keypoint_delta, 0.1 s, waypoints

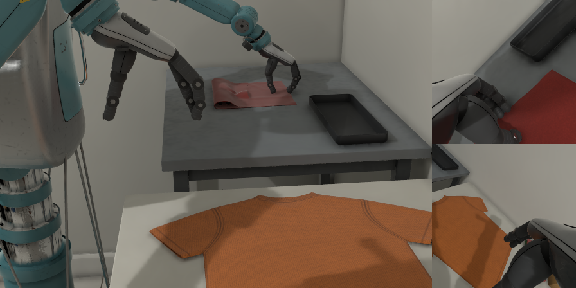R -94 256 743, 0 100 0, 100 0 7, 96, tips 15 -12 123, 21 106 124, 4 106 125. L 176 495 1594, 0 100 0, -100 0 -4, 32, tips 15 -23 124, 21 -70 125, 4 -70 125. Base. Camera 1330, -1 38 92, 100 3 0

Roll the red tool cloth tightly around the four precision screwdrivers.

R500500500 L501505500494499499503500500t500500500i500499500m500499500 B500501500
